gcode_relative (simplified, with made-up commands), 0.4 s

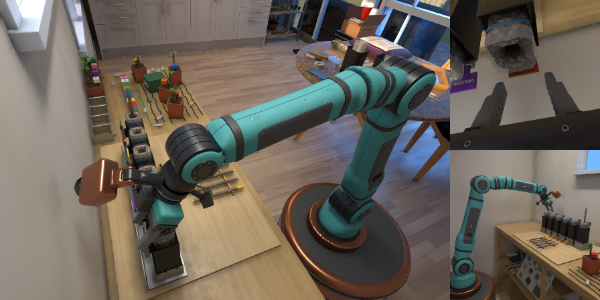R 819 333 989, 50 18 -85, -34 94 0, 53. Camera 696 626 1490, -9 -74 -67, -100 5 8

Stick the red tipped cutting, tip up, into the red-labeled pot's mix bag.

G91 G1 X-18.0 Y-48.5 Z13.0 A-1.0 B4.2 C0.0 S43.8
